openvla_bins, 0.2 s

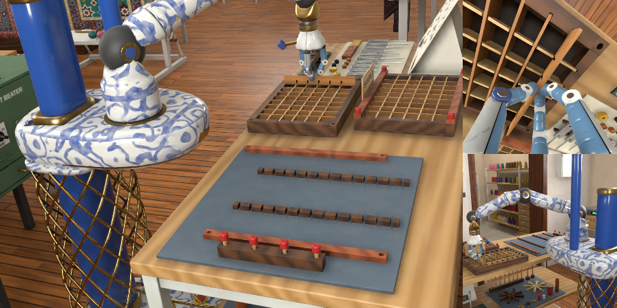R 257 -248 1825, 14 89 43, 38 -45 81, 0, tips 0 -11 146, 5 3 146, -6 3 146. Base. Camera 671, -12 -89 -44

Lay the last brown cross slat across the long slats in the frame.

128 129 130 128 128 128 13 128 128 128 128 128 128 128 128 128 128 128 128
